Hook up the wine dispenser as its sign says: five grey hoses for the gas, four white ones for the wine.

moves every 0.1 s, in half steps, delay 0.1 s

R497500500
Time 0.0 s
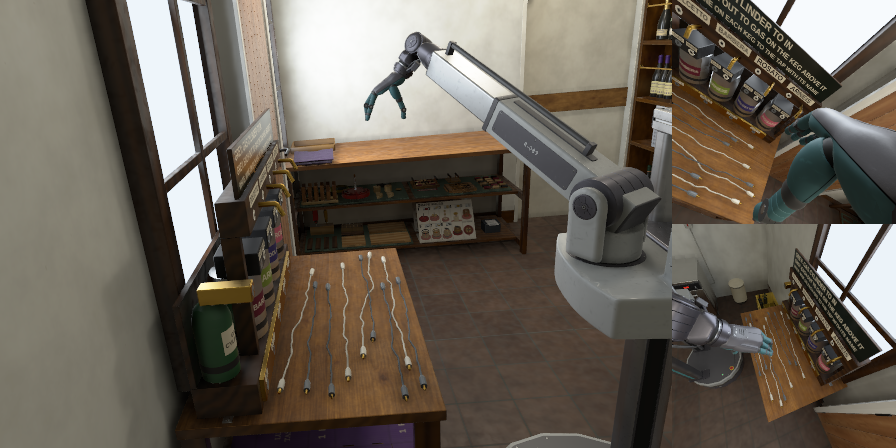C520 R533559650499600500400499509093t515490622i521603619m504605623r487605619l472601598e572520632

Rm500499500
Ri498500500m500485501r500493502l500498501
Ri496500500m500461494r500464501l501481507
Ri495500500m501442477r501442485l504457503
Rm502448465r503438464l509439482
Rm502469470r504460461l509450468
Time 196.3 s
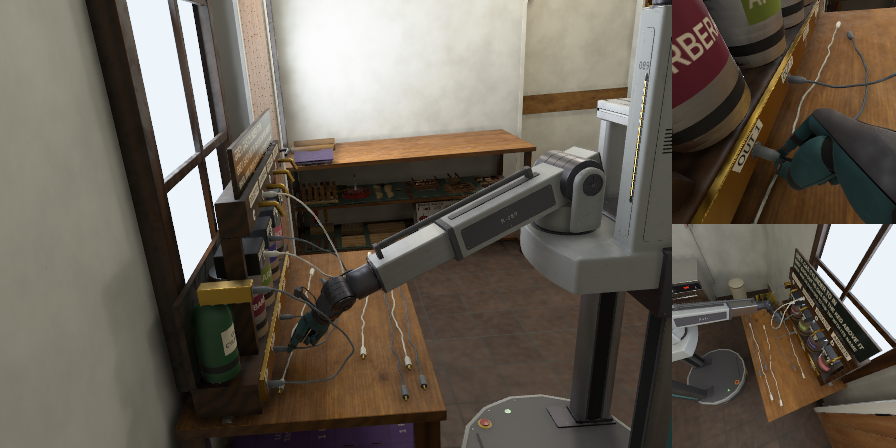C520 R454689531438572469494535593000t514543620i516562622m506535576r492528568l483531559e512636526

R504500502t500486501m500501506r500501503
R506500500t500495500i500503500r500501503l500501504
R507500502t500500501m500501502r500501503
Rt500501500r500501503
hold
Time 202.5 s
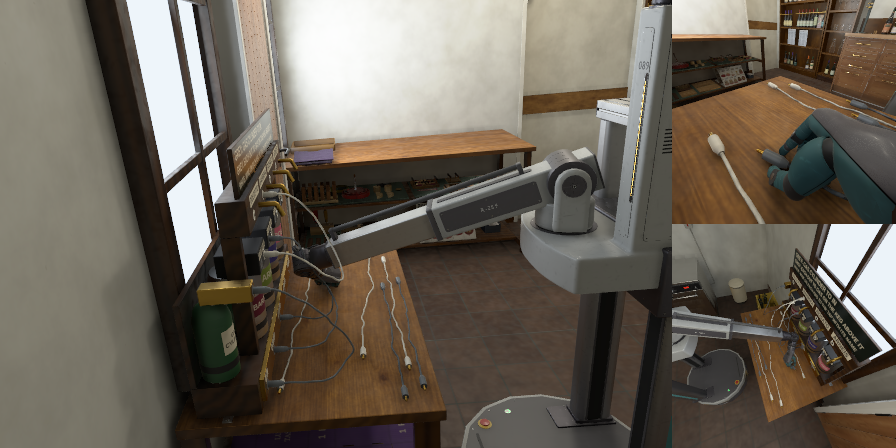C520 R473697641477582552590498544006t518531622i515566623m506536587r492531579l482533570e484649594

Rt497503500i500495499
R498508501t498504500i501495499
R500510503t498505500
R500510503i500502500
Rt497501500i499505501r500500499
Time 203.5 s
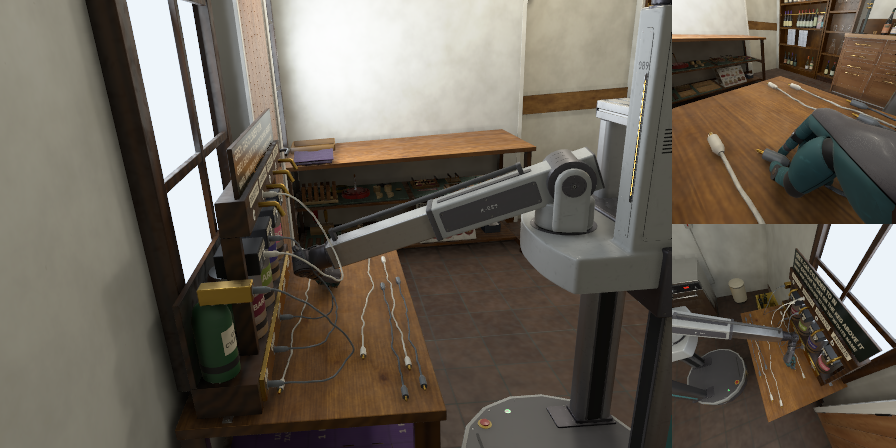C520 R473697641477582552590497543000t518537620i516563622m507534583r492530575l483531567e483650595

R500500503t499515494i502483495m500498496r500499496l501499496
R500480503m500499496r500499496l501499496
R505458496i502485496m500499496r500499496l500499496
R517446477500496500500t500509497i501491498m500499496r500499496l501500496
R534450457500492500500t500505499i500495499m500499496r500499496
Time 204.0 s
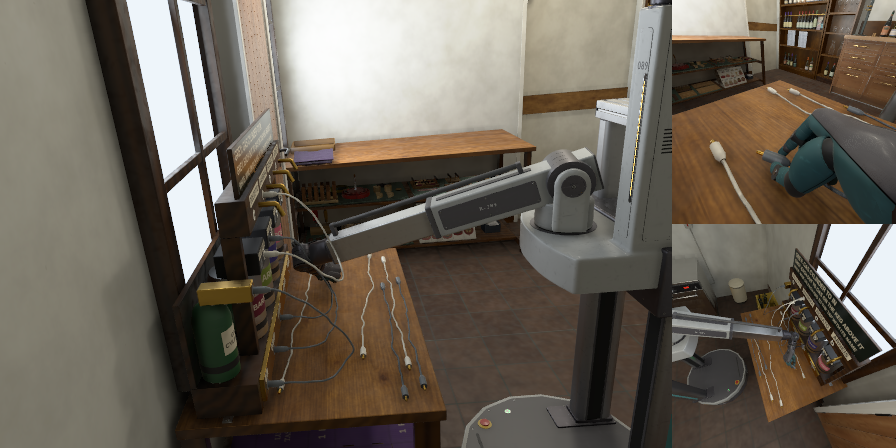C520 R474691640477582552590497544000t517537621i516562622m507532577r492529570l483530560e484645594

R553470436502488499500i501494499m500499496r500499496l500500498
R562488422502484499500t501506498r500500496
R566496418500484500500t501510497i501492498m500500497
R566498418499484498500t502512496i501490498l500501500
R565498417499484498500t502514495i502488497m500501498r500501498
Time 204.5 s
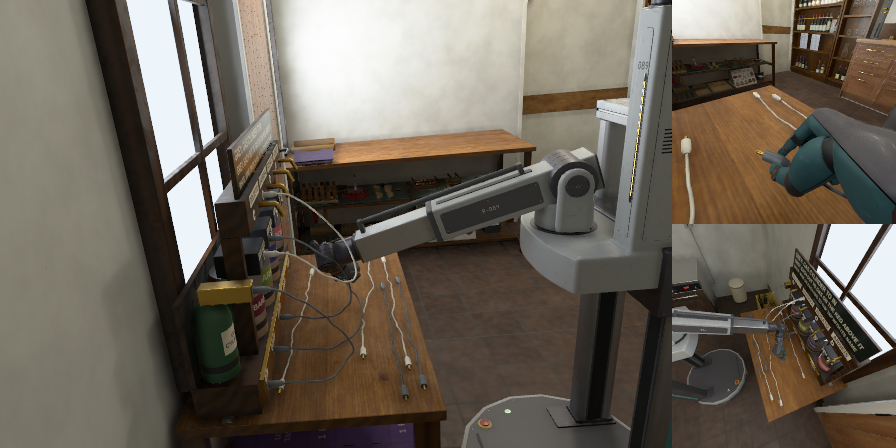C520 R490685620470582549583497556000t517536621i516563622m507531572r492528566l483530557e504638577

R564498415500484500500t502515495i502485496m500501498r500501498
R560496413500482500500t502516494i503482495r500501498
R551492410499480498500t502518493i503481495
R541488404499476498500
R528484401499472498500
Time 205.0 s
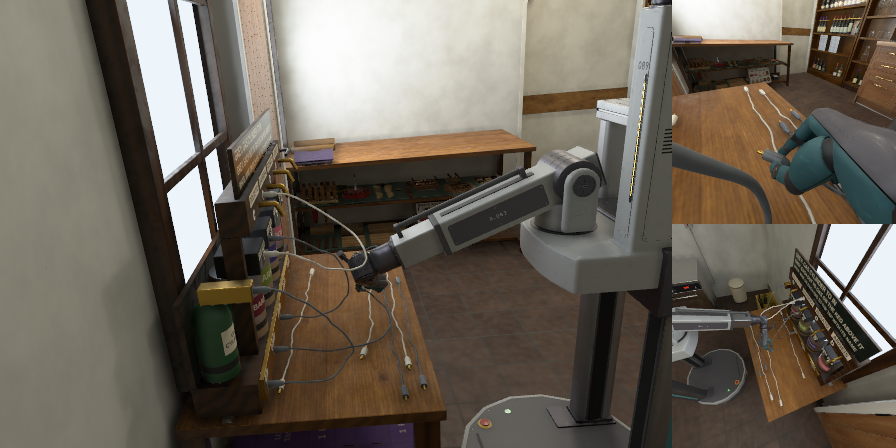C520 R506683595462582543571497570000t517537622i516562622m507533570r492529564l483531557e529636556

R515478402499468498500t503519492
R508468403499464498500
R503454410500464494500t503521491
R498438419501468492500
R489426430502472490500
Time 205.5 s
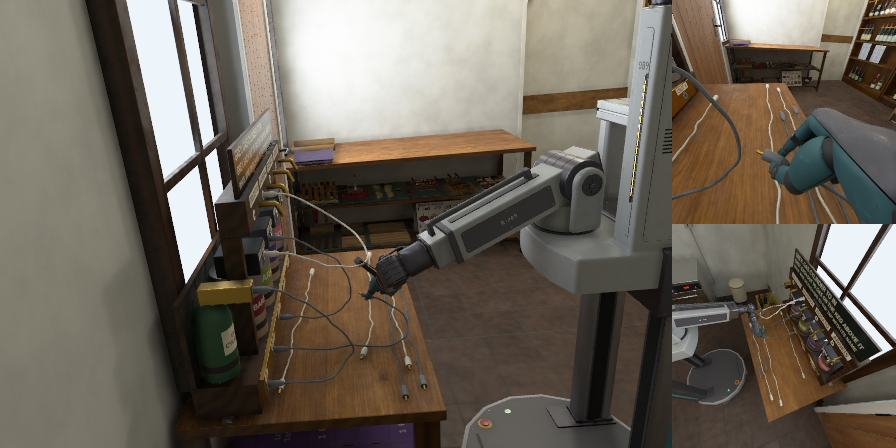C520 R510673568453583530546495589000t518536622i516561622m507533570r492529564l483531557e546628535

R481418439504474489500
R474412446503474492500
R469408450502476493500
R468410451499476496500
R468410451497476500500
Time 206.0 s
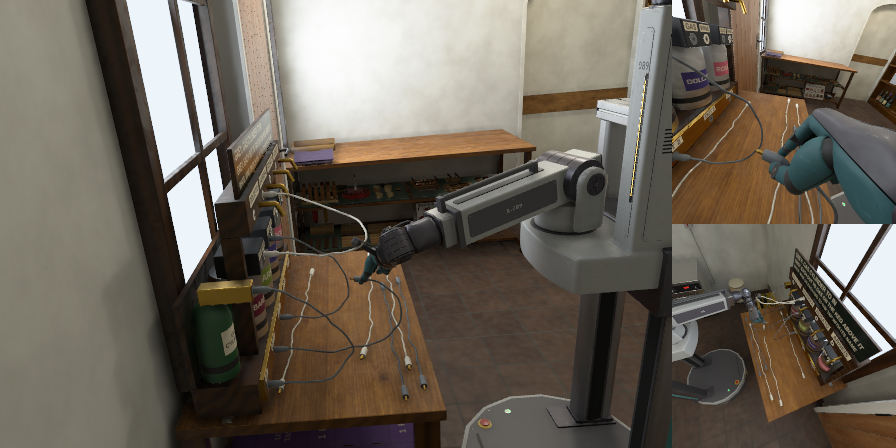C520 R505650551454587520523490597000t518536622i516561622m507533570r492529564l483531557e548609524

R468412451494474502500
R461416449491474505500
R447424451490474506500
R431436454491476505500
R415454460492480507500t503521490i502484495
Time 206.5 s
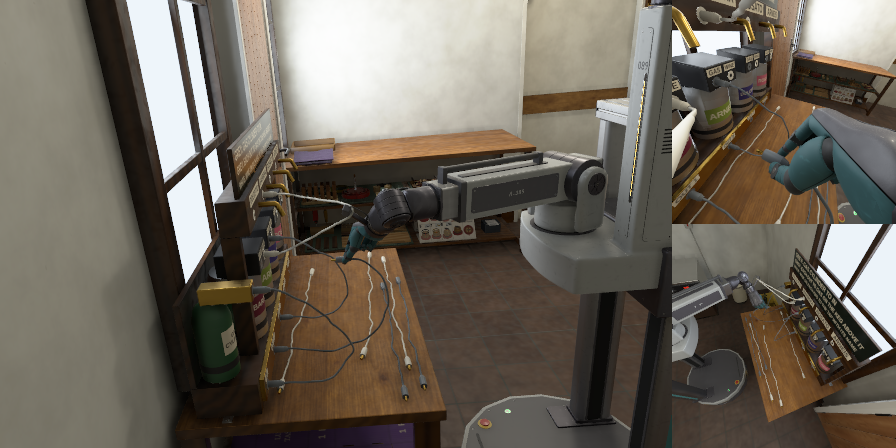C520 R494628537451587502500498600000t518536622i516561622m507533570r492529564l483531557e546589519

R404474469495486507500
R403496484500492506500
R407510497
R418510503
R430506505t499522491i503481494
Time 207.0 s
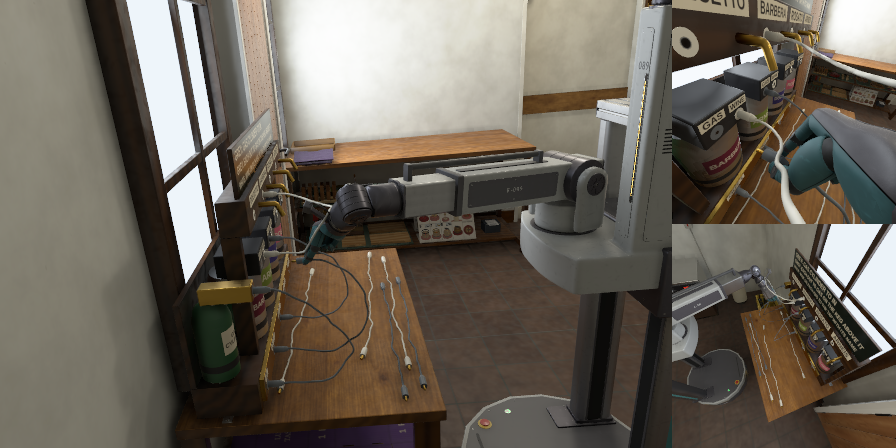C520 R469625531449586496492500600000t519536622i516561622m507533570r492529564l483531557e525584515

R444502503t498518493i502485495l501500500
R457500503t498512496i502491498m500500499
R477500504t499511496i501491498
hold
hold
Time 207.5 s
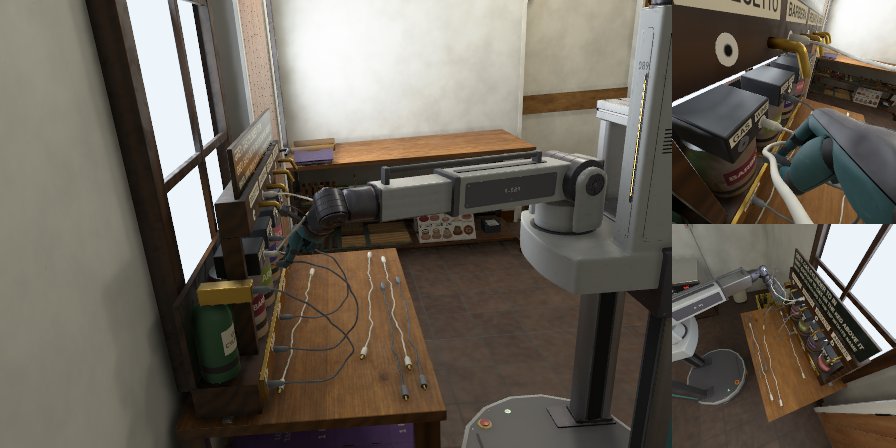C520 R458625531449586496492500600000t515536622i516561622m507532570r492529564l483531556e513585514

Rm500500501
hold
hold
hold
R497500503
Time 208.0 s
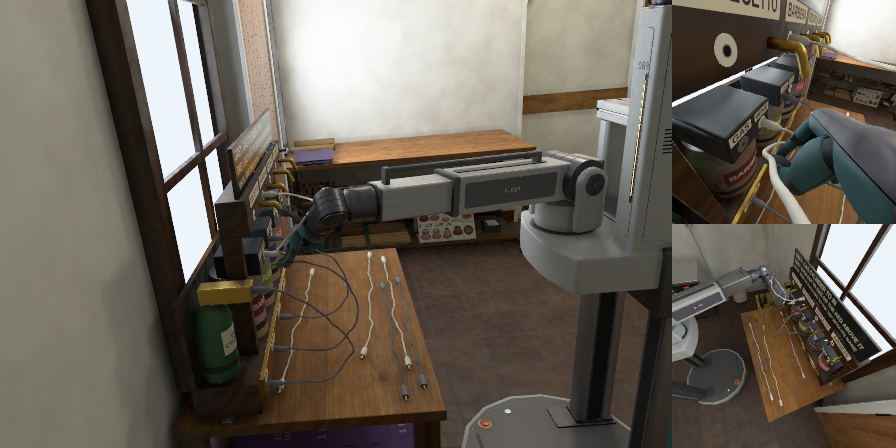C520 R458625531448586496492500600000t514536622i516561622m507532570r492529564l483531556e513585514

hold
hold
R490498504500506503500
R481498503500512506500
R477498501500512506500
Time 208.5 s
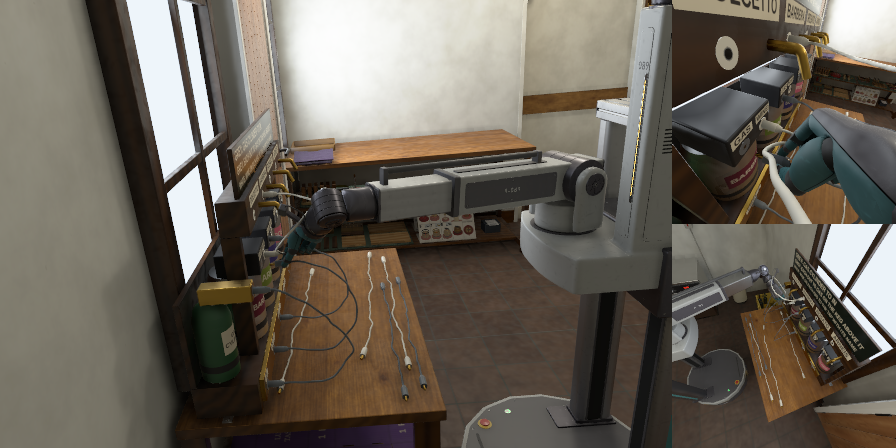C520 R457625531447585498495500600000t514536622i516561622m507532570r492529564l483531556e512585514

R480498501498512504500
R489498502
hold
hold
hold
R493502504
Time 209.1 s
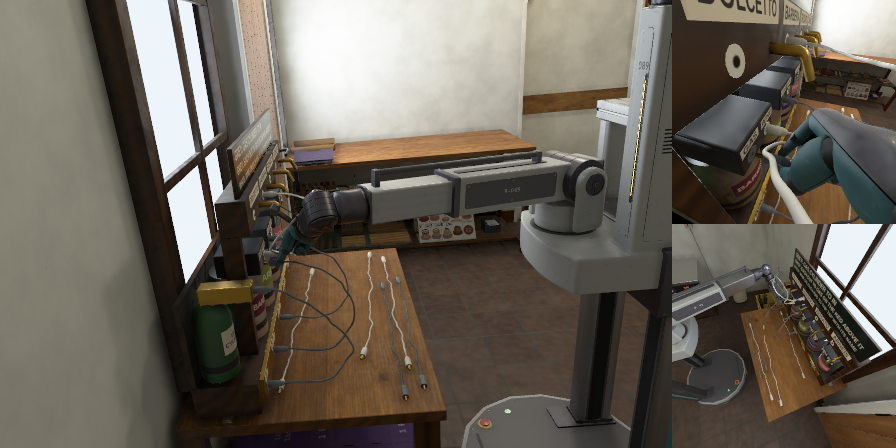C520 R454625531445583501502500600000t514536622i516561622m507532570r492529564l483531556e507585512

R487502503
R487502503500500500500
R490500504
R494500502
Rt503514495i502489497
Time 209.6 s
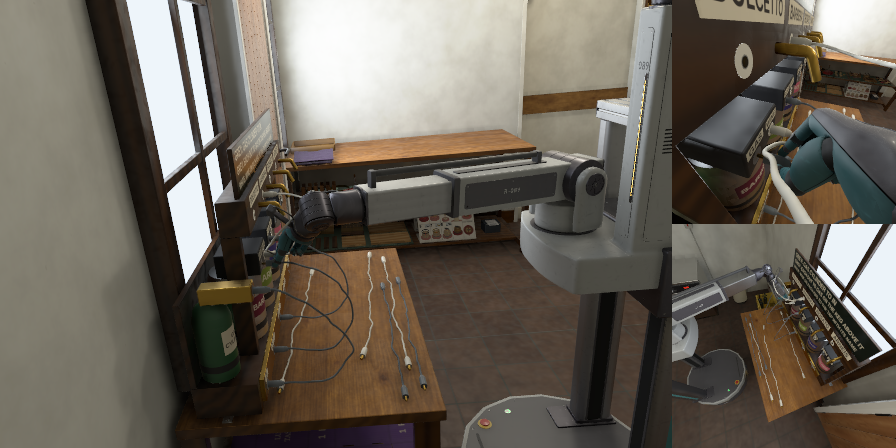C520 R452625531445583501502500600000t513536622i516561622m507532570r492529564l483531556e505585512

Rt503516494i502487496
Rt503518494i502485496
Rt504520492i503483495m500500499
hold
Rt504521491i503481494
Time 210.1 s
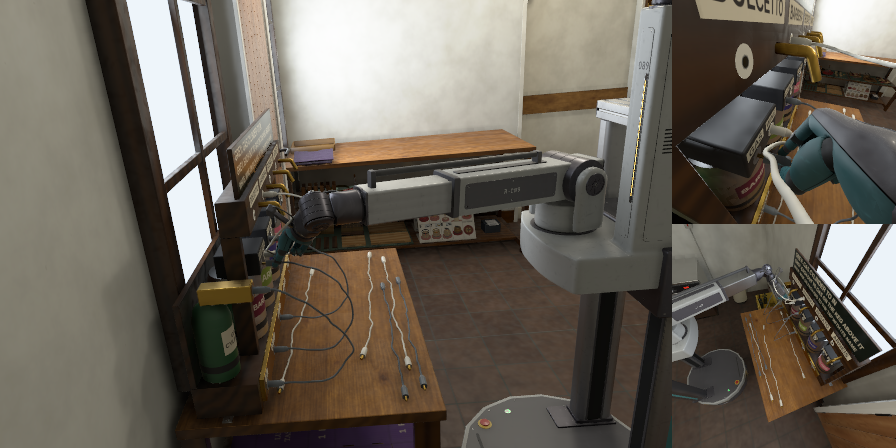C520 R452625531445583501502500600000t513537622i516562622m507533570r492529564l483531556e505585511

Ri503480494
hold
Rt505523490i504478493
R496500501t506532484i505470488m500500501l500500501
R496500498t506533483i504469487
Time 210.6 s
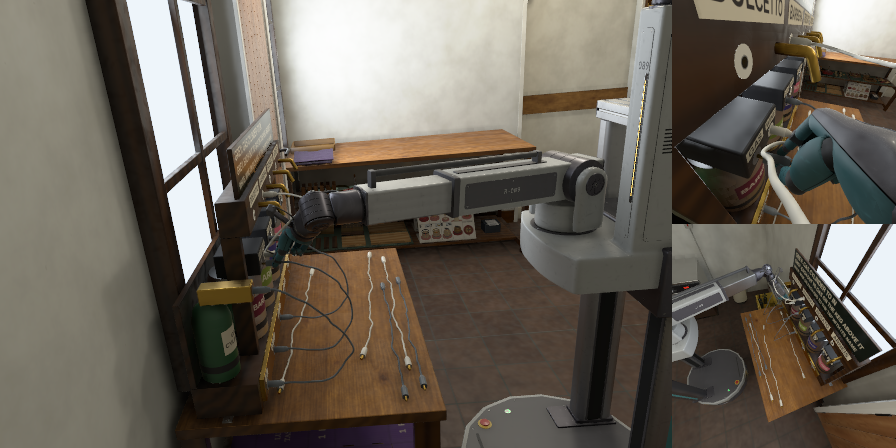C520 R452625531445583501502500600000t513537622i518561622m507533570r492529564l483531556e505585512

Ri503468486
hold
R492500499i505468486m500500499
R487502498
R485502498
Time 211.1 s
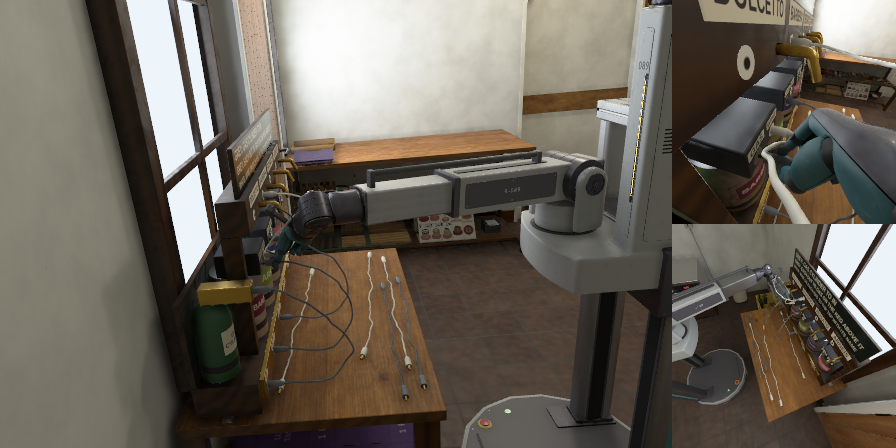C520 R451625531445583501503500600000t512538622i517561622m507533570r492529564l483531557e505585511

R480504496
hold
hold
hold
R490502498
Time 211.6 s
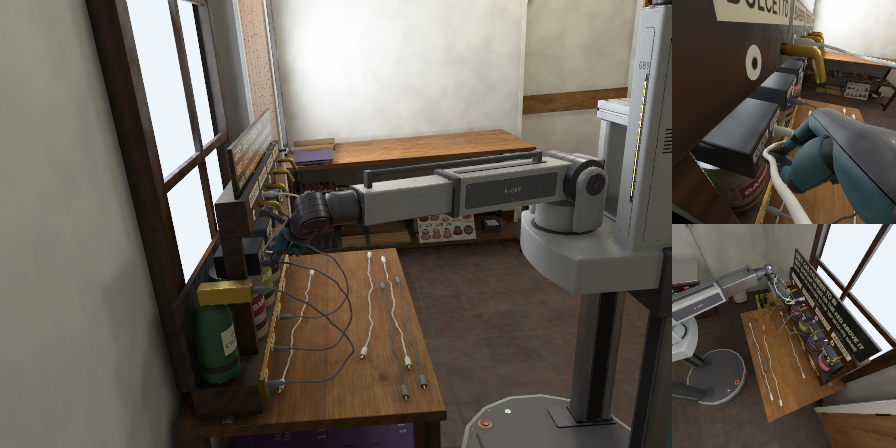C520 R450625531445584502503500600000t511538622i516562622m507533570r492529564l483531557e503585511

Rt507528485i505471488m500500502r499500500l501500501
R494502500498500501500t505513493i502485495m500500506r499500504l501499505
R497502500500502503500t504495499i500501500m500502509r499501510l500500508
R500502503t503488500i499507501m500502509r500501508l500500508
R500500503500502500500t503487500i499508501r500501505l500501506
R500500503i499508501m500501504r500501503
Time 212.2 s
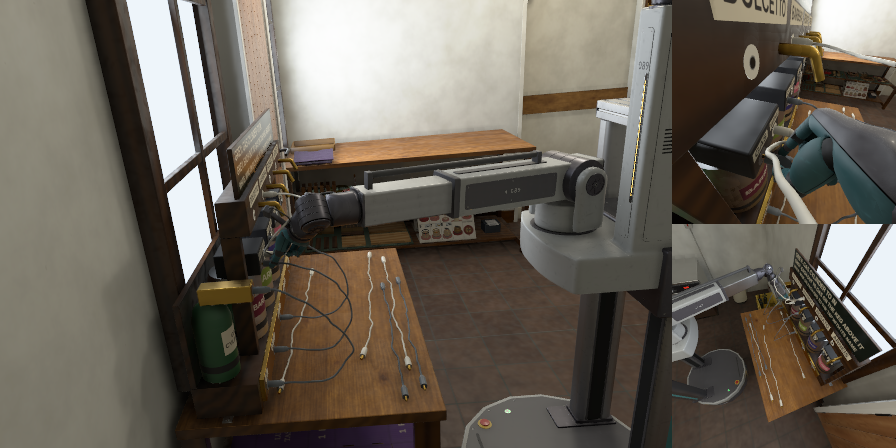C520 R450625531444583502504500600000t514534621i516564622m507534578r492530572l483531563e503586510

R505502503500496503500t501496500m499501503r500501503l500501502
R515506502500488506500t500500501i500504500m499501503r500501503l500501502
R523508502499484508500m500501503r500501503l500501502
R523508502499482511500t500501500i500502500m500501503l500501504
R517506501499486508500
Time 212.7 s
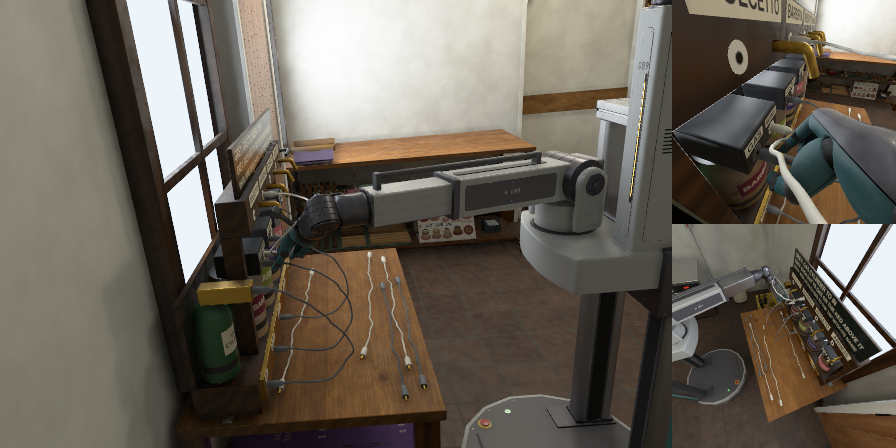C520 R453626531441580498498500600013t515525622i515571623m506535583r492531577l482532567e510588512

Ri500501500m500501503
R500502503
Ri500501500m500500501
hold
Ri499500500
R501500504
Rt500503500i500498500
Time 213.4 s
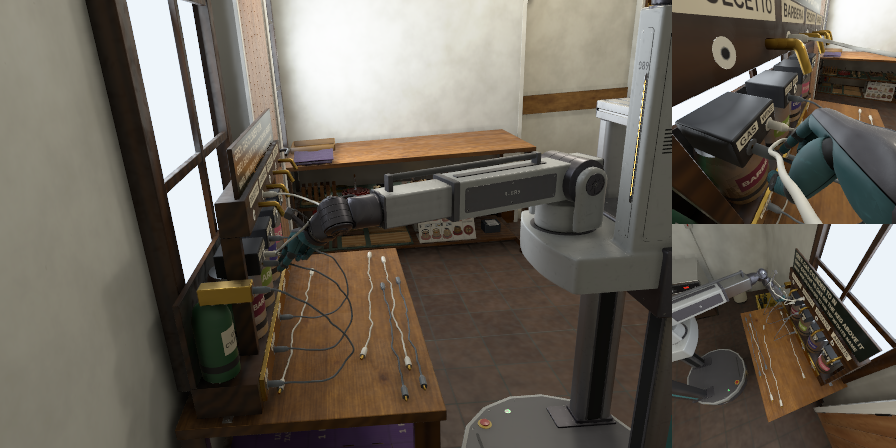C520 R455627530438578495492500600012t515526622i515569623m506536587r492532579l482533570e515589514

Rt500504500i501495499
Rt500504500i501494499
Rt500504500
Rt500504500i500502500
Ri499503501
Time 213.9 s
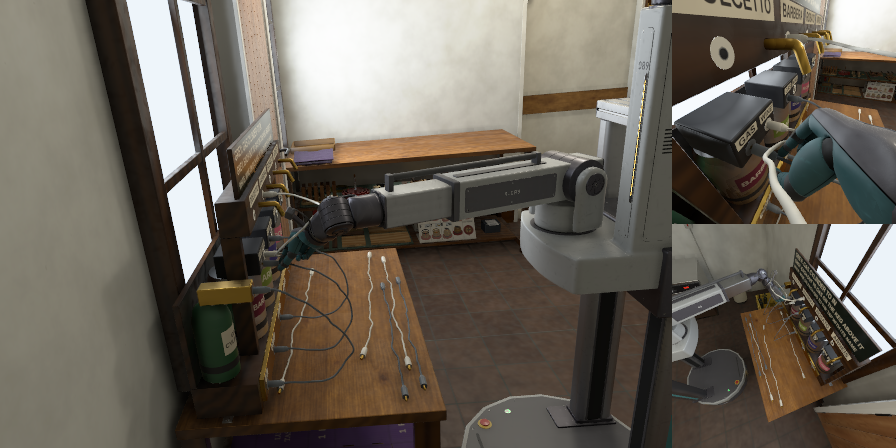C520 R455627531438578495492500600004t515530622i516562622m506536587r492532579l482533570e515589515

Rt499504500i499504501
Rt499504500
Rt500504500i500499500
Rt500504500i500496499
Rt500504500
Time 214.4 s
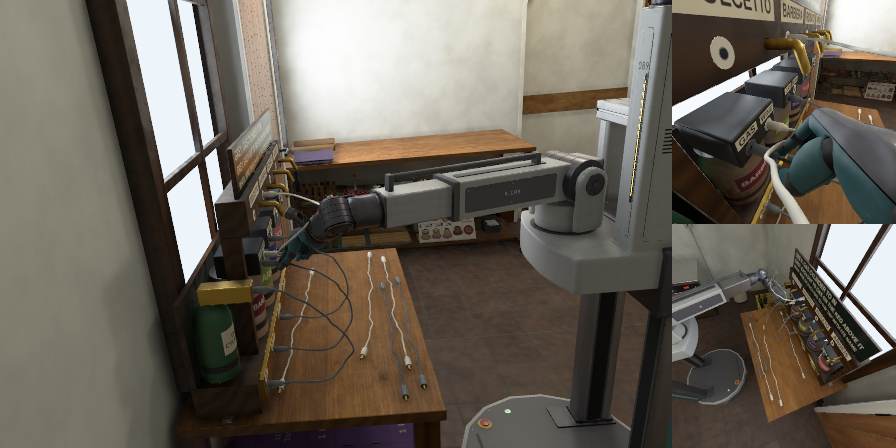C520 R455627531438578495492500600000t515536622i515564623m506536587r492532579l482533570e515589515

Ri500497499
Rt500504500i499503501
Rt500504500i499504501
Rt500504500
Rt500505500i500499500
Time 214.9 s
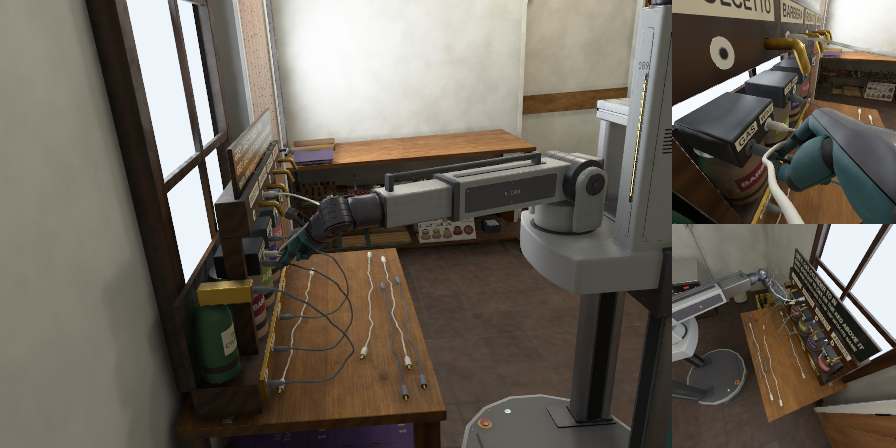C520 R455627531438578495492500600000t515540623i516563622m506537587r492532579l482533570e515589515

Rt500506499i501496499
Rt500506499i501496499
Rt500507499i501497500
Ri499509501
hold
Rt500515495i500496499m500498498r500499498l500500499
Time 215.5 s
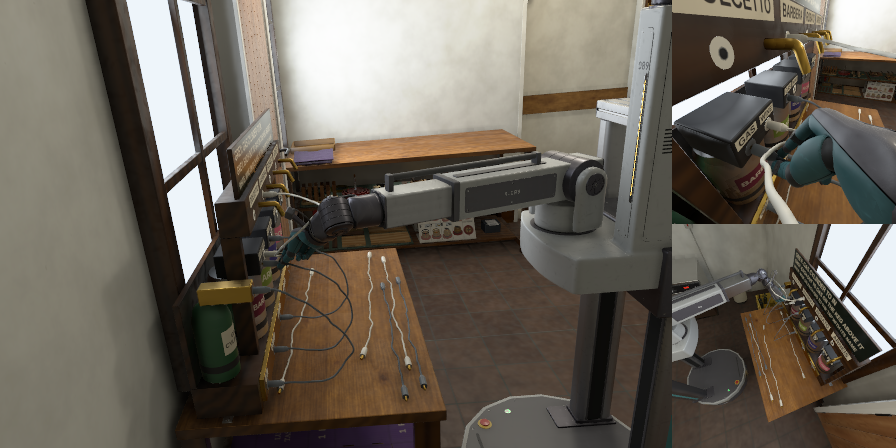C520 R455627531438578495492500600000t516541624i517561622m506538588r492532579l482533570e515589515

Rt501523490i502482496m500498496r500499496l501499496
Rt503531483i504473491
Rt503528485i504478492m500498496r500499496l501499496
Rt502525488i503482494m500498496r500499496l501499496
Rt501526486i500479492m501498496r500499496
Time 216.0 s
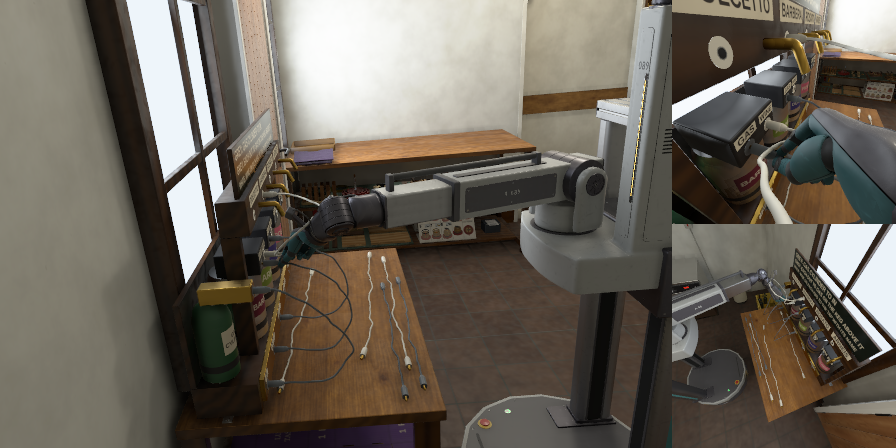C520 R456627531438578495492500600000t517546622i520558622m506538586r492531575l483532566e516589515

Rt501528484i500476490m501498496r500499496l501500496
Rt502530482i501473488m501498496r500499496l501500496
Rm500498496r500499496
Rm500498496r500499496l500500497
Rr500499496l500500497
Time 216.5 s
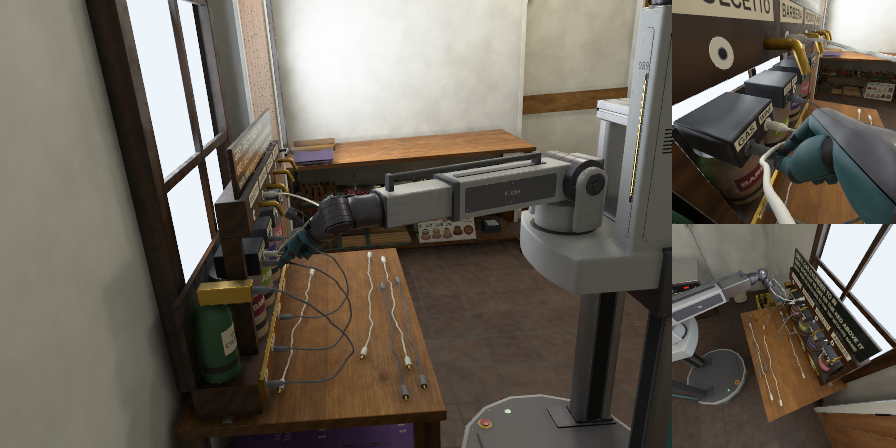C520 R456627531438578495492500600000t516547622i517559622m506537583r492529569l484531560e515589515

Rt504529483i504474489m501499497l500500498
Rt502517490i502482494m501499498r500500501l500500502
Rt500497497i500496499m501499502r499502506l500501509
Rt500484500i499506501m500499504r499501506l499501508
Rt499483500i499509502
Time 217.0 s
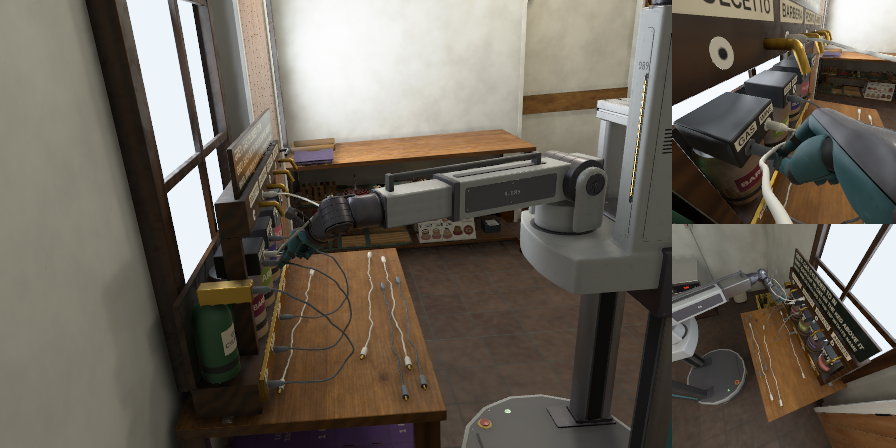C520 R456627531438578495492500600000t516545622i516557621m506537583r492529569l483531560e515589515

Rt499485500i499510502m500500503r500501503
Rt499493500i499507501r500501503l500500502
Rt500499500i499505500r500501503l500501502
Rt500502500r500501503l500501505
R498498501l500501505
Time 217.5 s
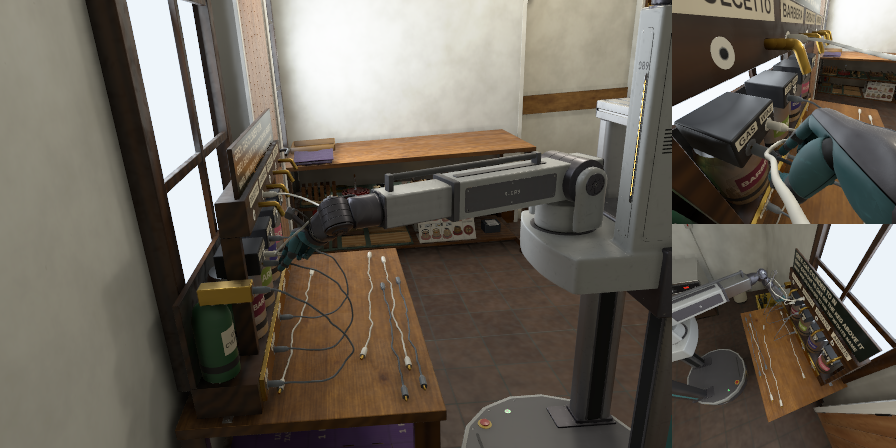C520 R455627531438578495492500600009t515528622i515567623m506536587r491530576l482532566e515589515

Rt500502500i500499500
R500498503t500505500i501495499
Rt500504500l500500501
Rt500504500
Rt500504500i499502500
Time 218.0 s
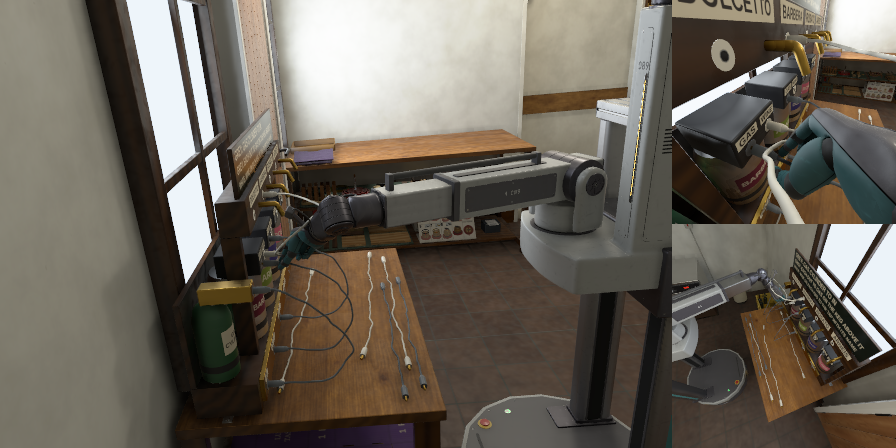C520 R455626531438578495492500600002t515533622i516562622m506536587r491531578l482532570e515589514

Ri499504501
Rt500503500
Rt500504500
Ri500498500
Rt500504500i501496499
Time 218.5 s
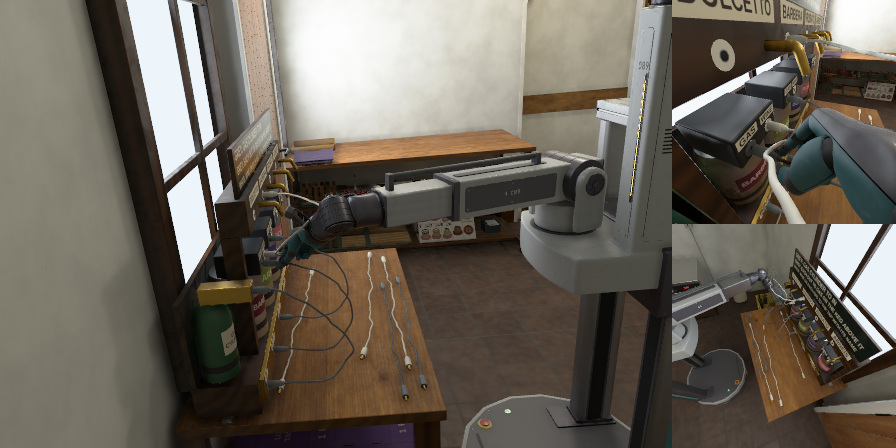C520 R455626531438578495492500600000t515537622i515565623m506536587r491531578l482532570e515589515

Rt500504500i501496499
Ri501497499
Rt499504500i499504501
Rt500505499i499505501
Ri499510501
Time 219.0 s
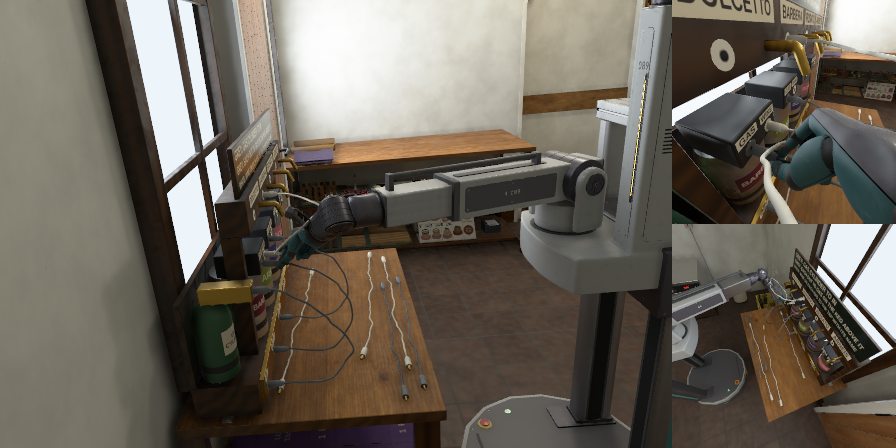C520 R456626531438578495492500600000t515540623i516560622m506537587r491531578l482532570e515589515

Rt499506499
hold
Rt499506499
Rt499507499
Rt500509496i500490499m500498498r500500499l501500500
Rt502520490i503479495m500498496r500499496l501499497
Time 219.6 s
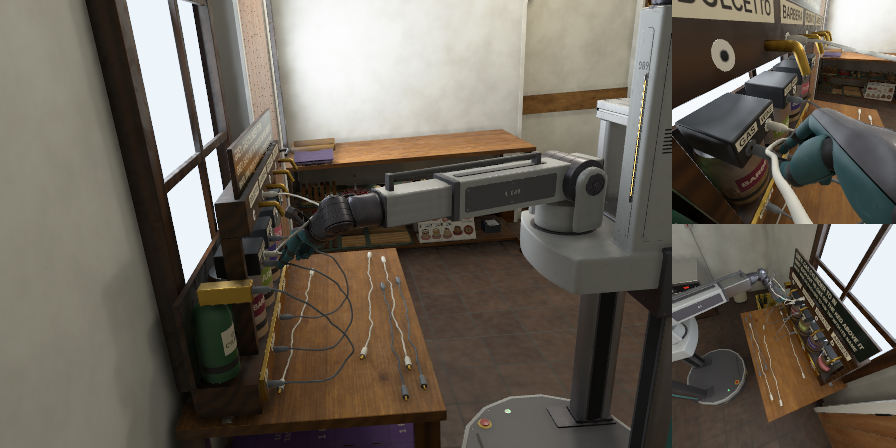C520 R455626530438578495492500600000t516542624i516569623m506538588r491531578l482532570e515589514

Rt504530482i505469490l501499496
Rt503526486i504477492m500498496r500499496l501499496
R497500503t501519491i502485496m501498496r500499496l502499496
Rt500513494i501492498m501498496r500499496l501500496
Rt500509497i501496499m501498496r500499496l501500497
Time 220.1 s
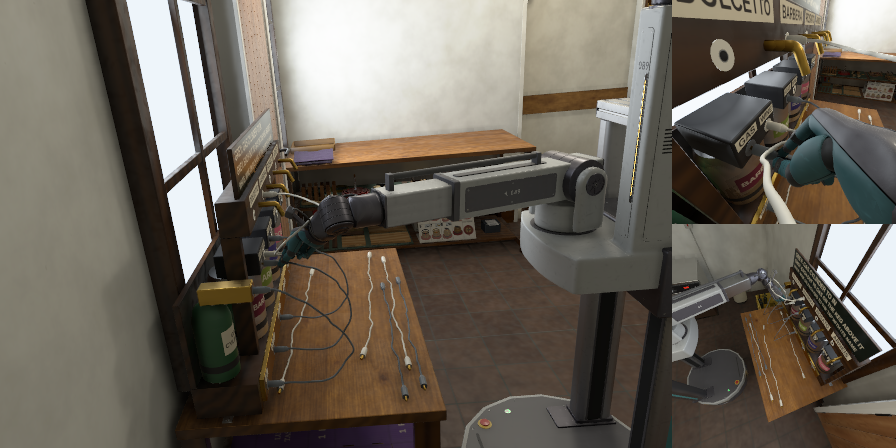C520 R456626531438578495492500600000t516544622i516561622m506538585r492530574l483531565e515589515

Rt500511497i501495499m500498496r500500496l500500499
Rm500498497r500500498l500500502
Rm500498498r500501500
Rt500510496m500498499l500501503
hold
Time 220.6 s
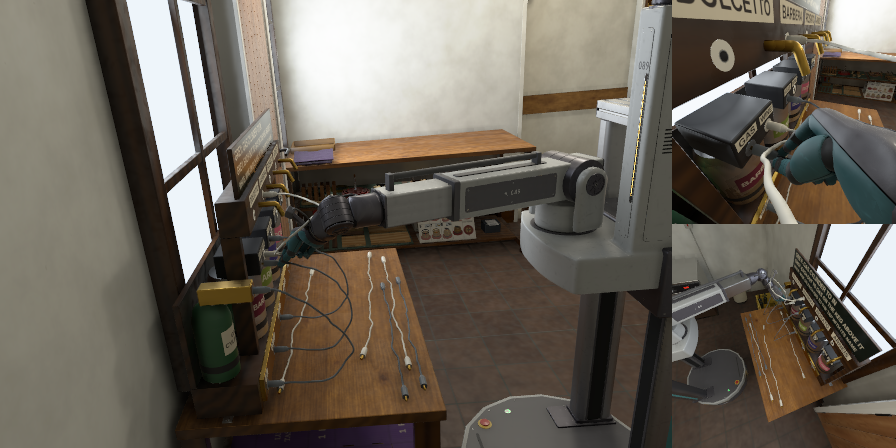C520 R456626531438578495492500600000t516545623i516562622m506538583r492530571l483531563e515589515

hold
R494498500
R490496498
R485498498
R477502498
R475502498
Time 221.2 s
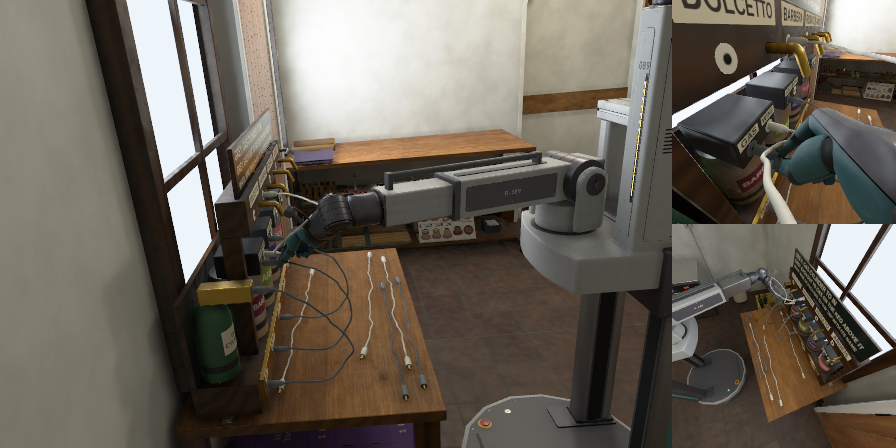C520 R455625530438578495492500600000t515544623i516562622m506537582r492531572l483531565e514588514

R473502500t503513495i501491498m501498499
R480502499t503516494i502489498
Rt504518493i502487497r500499498l501500500
Rt504519492i502486496m501498498
Rt504521491i502484496r500499497l501500499
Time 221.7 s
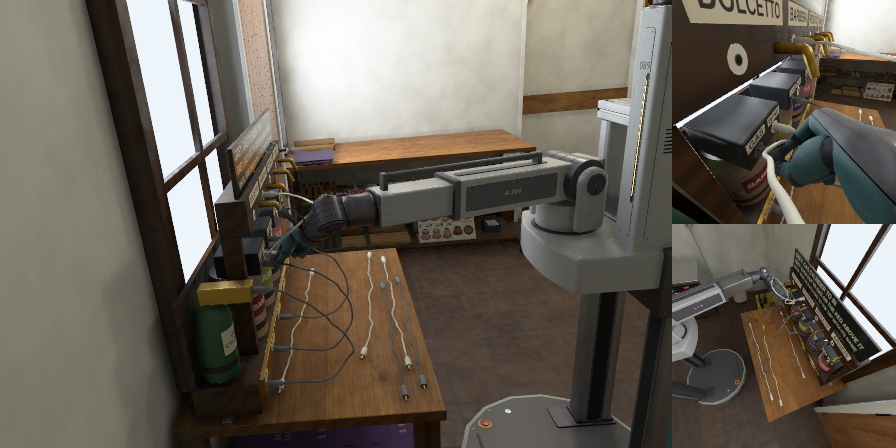C520 R452625530438578495492500600000t512541624i515564622m506537582r492530572l483531564e512588513

hold
Rt505522490i503481495m500498498r500500497l500500499
R489502502t505519492i503483496m500499499l501500500
R491502502498500501500t503505496i501492498m500499502r499500502l500500502
R495502504498502501500t503490499i500501500m500499504r499501503
R498502504500502503500t503485499i500505501m500500503l500500506
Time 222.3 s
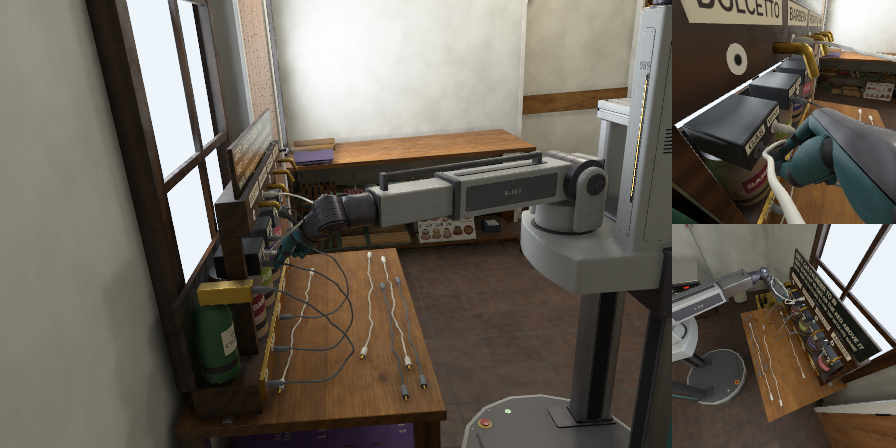C520 R453625530438578495493501600000t513541623i515564622m506537581r492530571l483531563e512588513

R500500503t502484499i499506501r500501503l500500505
R501500502t500490500i499506501m500501502r500501503
R504500502t500497500m500500503r500501503
R507504505499498498500i500503500r500500502l500501502
R508506506l500501502
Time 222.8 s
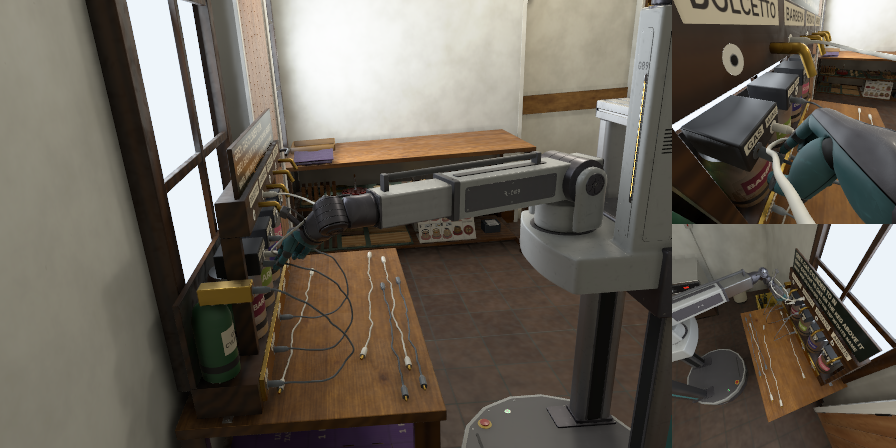C520 R453625530437577496494500600013t515525622i515569623m506537585r491531577l482531568e513589513

R510506505502498499500
R507504505502496499500l500501502
Ri500501500
R500500503
hold
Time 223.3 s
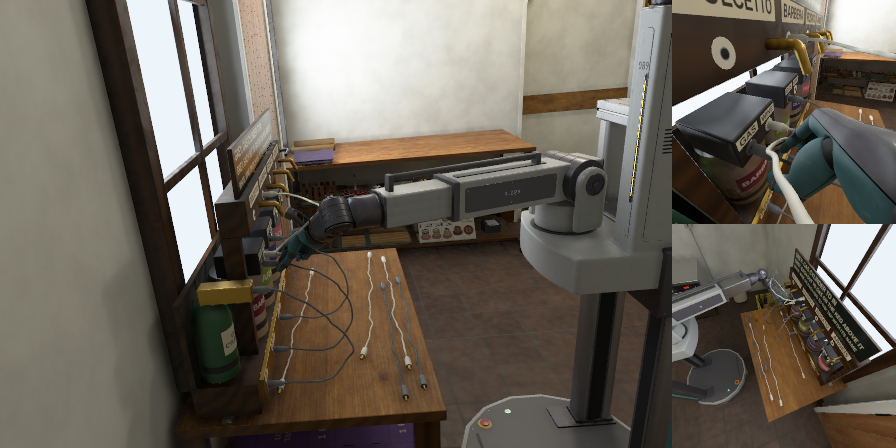C520 R455627531438578494491500600012t515526622i515570623m506536587r491531578l482532570e515590515

hold
R498500501
R497502500t500502500i500499500
Rt500505500i500495500
Rt500505500
Rt500505500i500495499
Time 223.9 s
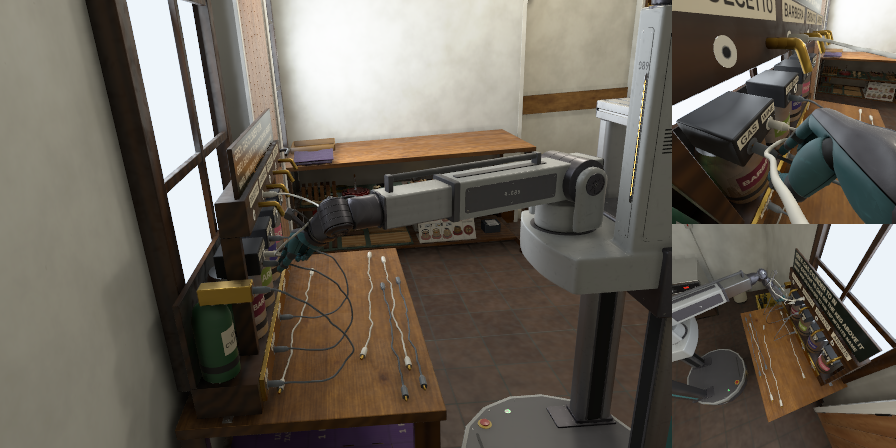C520 R455627530438578494491500600007t515529622i516566623m506536587r491531578l482532570e515590514

Rt500504500i501496499
Rt499504500i500497500
Rt500504500i500502501
Rt500504500i499503501
Rt500504500i500501500
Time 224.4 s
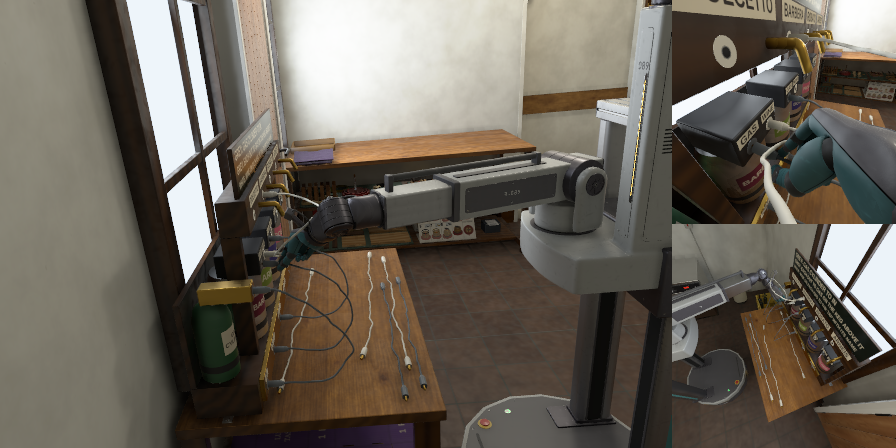C520 R455627530438578494491500600000t515535622i516562622m506536587r491531578l482532570e515590514

Rt500505500i501496499
Rt500505500
Rt500505500i500502501
Rt500505499i499509501
Rt500505499
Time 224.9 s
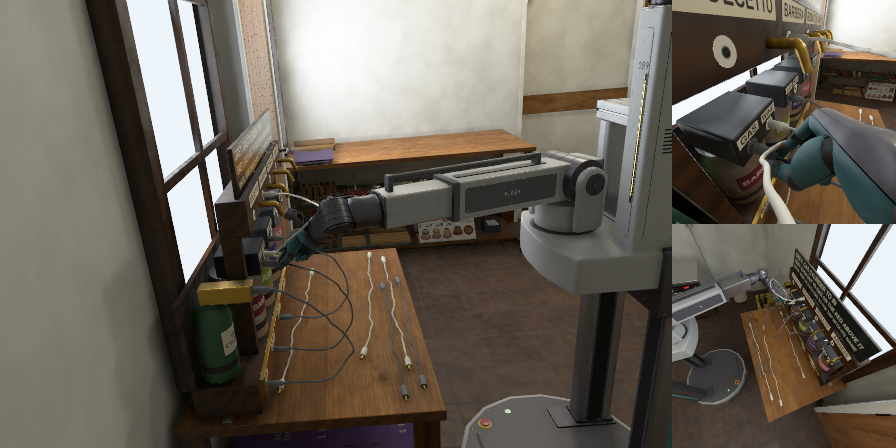C520 R455627530438578494491500600000t515540623i516561622m506537587r491531578l482532570e515590514

Rt500505499
hold
Rt499505500
hold
Rt499506499
Rt500505497i500496499
